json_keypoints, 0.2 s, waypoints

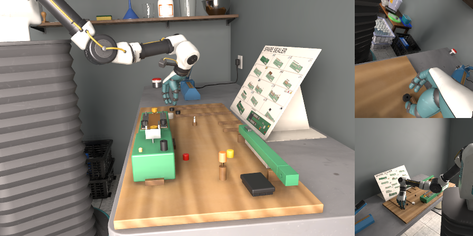R 500 -192 58, -1 0 -100, -4 100 0, 29, tips 15 25 124, 24 69 125, 6 69 125, -10 40 66, -21 39 59. Base. Camera -101 -1208 315, 51 82 -27, 84 -53 -5
{"arm": {"points": [500.4, -191.7, 178.5, 500.7, -216.2, 58.5, 498.8, -167.4, 58.4], "thumb": [15.1, 25.2, 123.9], "index": [24.2, 68.9, 125.2], "middle": [6.1, 69.2, 125.2], "ring": [-9.7, 40.4, 65.6], "little": [-21.1, 38.7, 59.3]}, "base": [0.0, 0.0, 0.000]}

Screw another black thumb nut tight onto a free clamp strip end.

{"arm": {"points": [500.4, -192.2, 176.5, 500.3, -216.1, 56.4, 499.2, -167.5, 56.5], "thumb": [14.3, 26.0, 123.9], "index": [24.2, 69.0, 125.2], "middle": [6.1, 69.3, 125.2], "ring": [-9.8, 40.2, 65.8], "little": [-20.8, 38.7, 59.4]}, "base": [0.1, 0.0, 0.001]}
